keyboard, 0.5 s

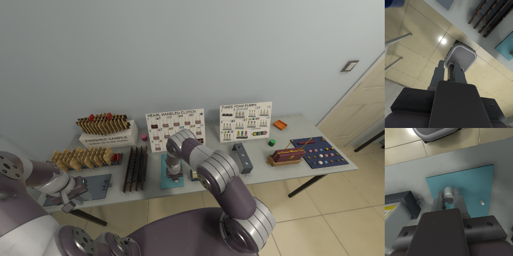R -102 877 384, 0 100 0, -99 0 -12, 23. L -438 616 185, 1 100 0, 85 0 53, 22. Base. Camera 915, 0 73 69, 100 0 0

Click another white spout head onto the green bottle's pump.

R> d7 r92 w2 e6 x23
